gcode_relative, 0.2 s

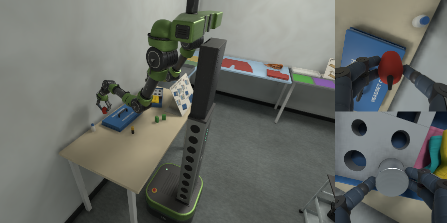R 586 -530 80, 0 0 -100, -71 71 0, 45, tips 0 -31 145, 12 30 146, -12 31 147. L 638 101 172, -1 0 -100, 97 24 -1, 32, tips 0 25 145, 12 -24 147, -12 -23 146. Base. Camera -309 1025 1014, 33 -76 -56, -90 -43 6

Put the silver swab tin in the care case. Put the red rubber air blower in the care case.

T1 G91 G1 X0.1 Y0.0 Z-5.3 A0.0 B0.0 C0.0 S29.8
T2 G91 G1 X0.0 Y0.0 Z0.0 A0.0 B0.0 C0.0 S16.8
